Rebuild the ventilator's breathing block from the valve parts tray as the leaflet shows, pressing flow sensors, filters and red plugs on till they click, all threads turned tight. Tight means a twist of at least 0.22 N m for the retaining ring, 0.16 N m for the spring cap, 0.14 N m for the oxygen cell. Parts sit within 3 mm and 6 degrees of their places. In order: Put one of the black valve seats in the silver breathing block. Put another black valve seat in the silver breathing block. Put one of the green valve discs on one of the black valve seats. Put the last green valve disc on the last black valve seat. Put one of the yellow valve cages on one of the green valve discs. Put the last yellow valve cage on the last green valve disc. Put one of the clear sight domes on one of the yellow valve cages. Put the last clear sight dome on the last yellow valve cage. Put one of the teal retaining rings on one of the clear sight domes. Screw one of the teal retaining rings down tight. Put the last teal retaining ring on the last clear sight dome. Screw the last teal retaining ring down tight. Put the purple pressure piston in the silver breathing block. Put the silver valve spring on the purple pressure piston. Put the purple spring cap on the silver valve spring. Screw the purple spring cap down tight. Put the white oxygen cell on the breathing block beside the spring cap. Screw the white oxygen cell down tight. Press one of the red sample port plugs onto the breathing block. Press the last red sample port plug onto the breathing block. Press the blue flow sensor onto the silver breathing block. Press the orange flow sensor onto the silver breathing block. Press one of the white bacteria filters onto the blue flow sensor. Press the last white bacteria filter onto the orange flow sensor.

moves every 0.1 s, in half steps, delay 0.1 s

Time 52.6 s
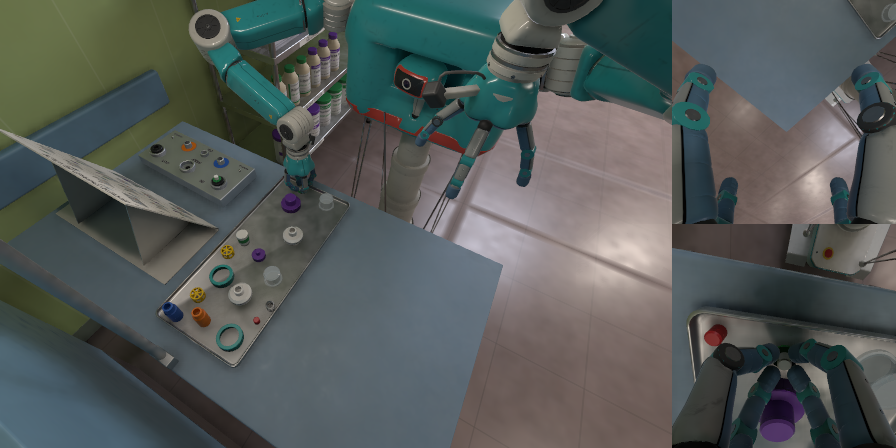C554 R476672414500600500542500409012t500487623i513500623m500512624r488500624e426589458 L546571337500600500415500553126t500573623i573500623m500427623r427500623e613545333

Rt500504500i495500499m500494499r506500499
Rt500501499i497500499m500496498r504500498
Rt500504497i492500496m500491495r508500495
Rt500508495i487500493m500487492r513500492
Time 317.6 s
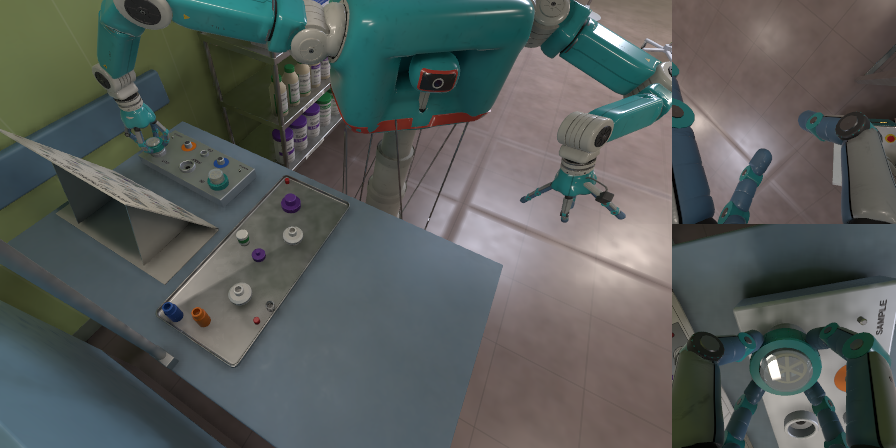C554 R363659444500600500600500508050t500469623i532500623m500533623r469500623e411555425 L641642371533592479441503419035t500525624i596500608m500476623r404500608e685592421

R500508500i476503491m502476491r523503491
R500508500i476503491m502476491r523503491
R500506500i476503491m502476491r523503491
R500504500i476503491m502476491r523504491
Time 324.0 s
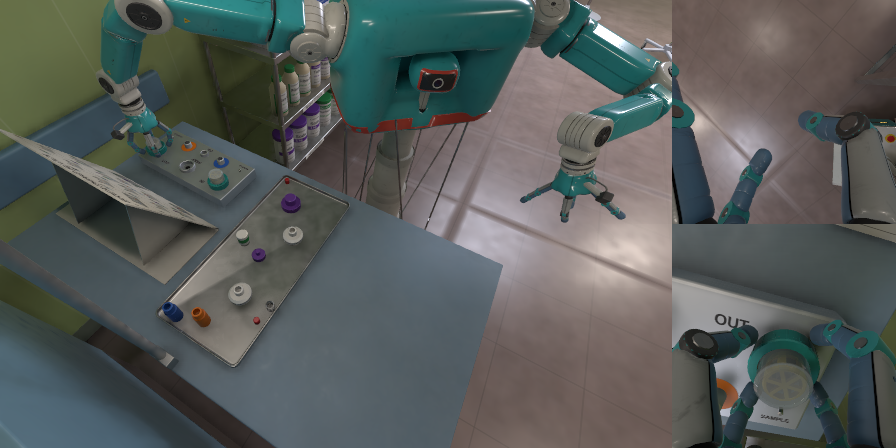C554 R364662444500600500436500577057t500465623i535500623m500535623r465500623e410557426 L641642371533592479441503419035t500525624i596500608m500476623r404500608e685592421

Rt500505500i494500500m500495500r505500500
Rt500501500i499500500m500499500r501500500
Rt500506498i490500497m500490497r510500497
Rt500513496i481500493m500481494r519500494
Rt500517494i475500490m500476491r525500491
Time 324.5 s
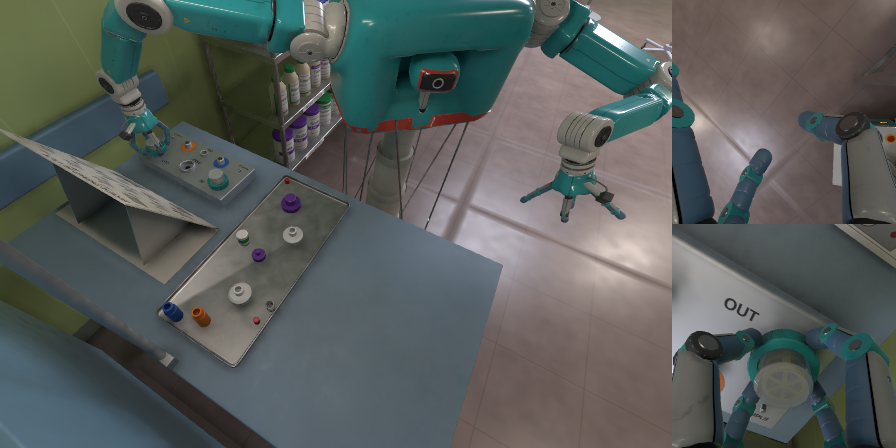C554 R363662445501600500430501572051t500468623i531500623m500533623r467500623e410557426 L641642371533592480441503419035t500525624i596500608m500476623r404500608e685592421

Rr523500491
Ri477500491
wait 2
R500498500500544500500
R500498500502588500500
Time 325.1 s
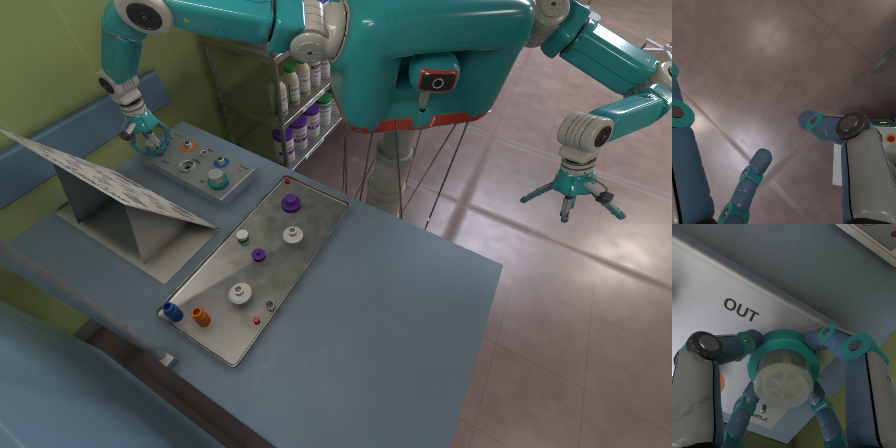C554 R364662445501600500433501575050t500469623i531500623m500532623r468500623e410557426 L641642371533592479441503419035t500525624i596500608m500476623r404500608e685592421

R500498500502606500500
R500498500502608498500
R500498500500608498500
R500498500500606498500
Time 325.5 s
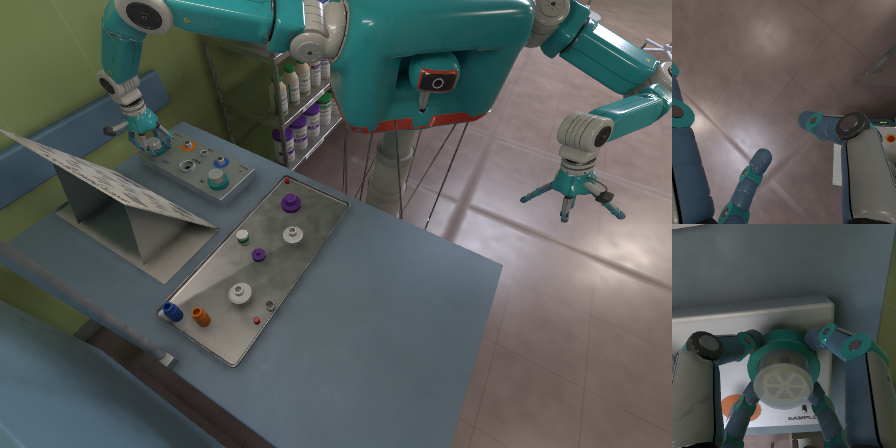C554 R363662445500600500505500600050t500469623i531500623m500532623r468500623e410557426 L641642371533592479441503419035t500525624i596500608m500476623r404500608e685592421

R500498500502608498500
R500498500502610498500
R500498500502608498500
R500498500502608498500
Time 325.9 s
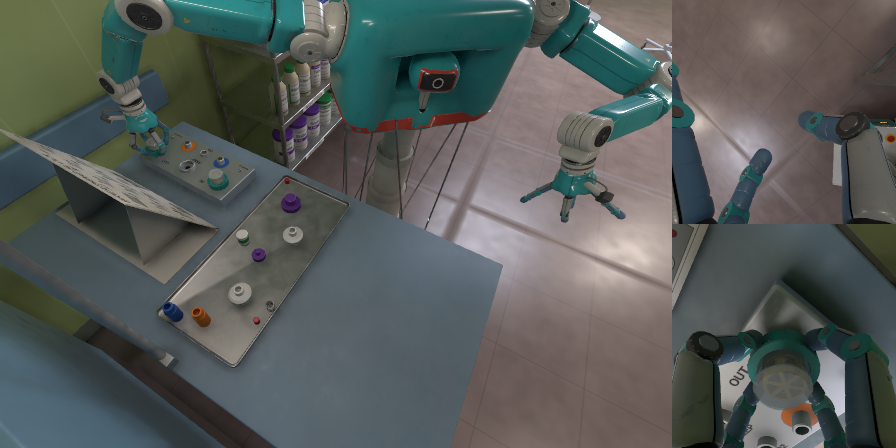C554 R363662445500600500575500566050t500469623i531500623m500532623r468500623e410557426 L641642371533592479441503419035t500525624i596500608m500476623r404500608e685592421

R500498498502608498500
R500498498500608498500
R500498498500608498500
R500498498500608498500
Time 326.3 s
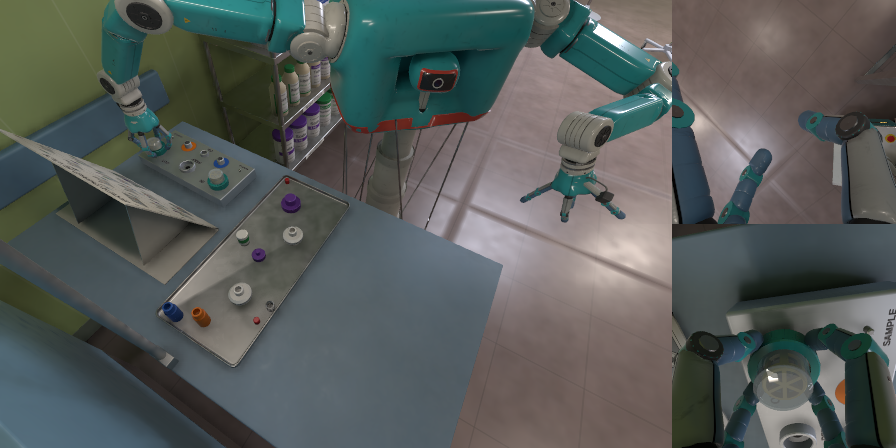C554 R364662445500600500600500491050t500469623i531500623m500532623r468500623e410557426 L641642371533592479441503419035t500525624i596500608m500476623r404500608e685592421

R500498498500606498500
R500498498500608498500
R498498498501608496500
R498498498501608496500
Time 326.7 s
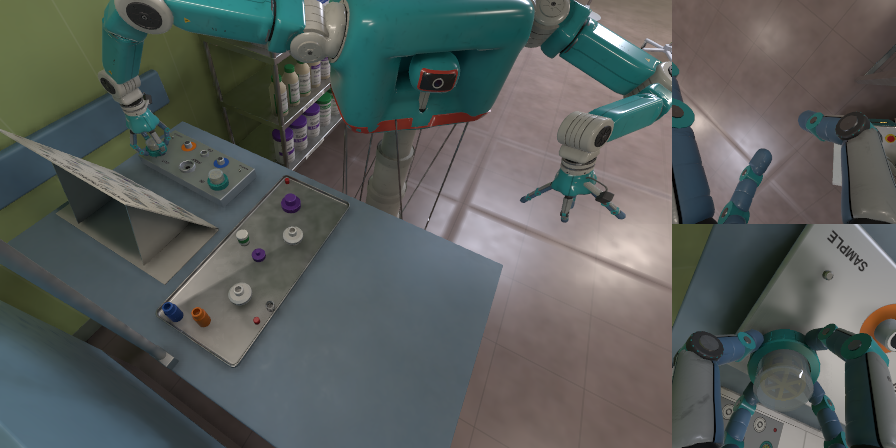C554 R364662445499600500563500422050t500469623i531500623m500532623r468500622e410557426 L641642371533592479441503419035t500525624i596500608m500476623r404500608e685592421

R498498498500608498500
R498498498500608498500
R498498498500608498500
R498498500500608498500
